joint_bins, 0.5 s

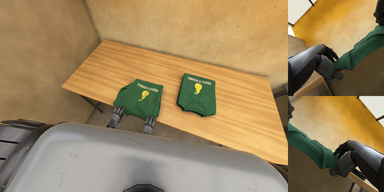R joints 0 6 -90 49 -84 -102 138, 293 -1 1, 82 -18 -54, 53 -12 84, 48, tips 17 15 124, 26 79 125, 6 79 125, -15 79 121. L joints -1 47 -77 67 -109 -80 164, 334 217 -2, 83 -18 -53, -52 12 -85, 49, tips 16 -14 124, 26 -79 125, 6 -79 125, -15 -79 121. Torso joints 797. Base. Head 9 62. Camera 113 10 732, 46 7 -88, 16 -99 0

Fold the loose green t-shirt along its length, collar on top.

128 123 128 118 129 129 134 126 128 128 128 128 128 128 128 128 128 128 128 128 129 124 128 121 127 127 131 130 128 128 128 128 128 128 128 128 128 128 128 128 128 128 128 128 128 128
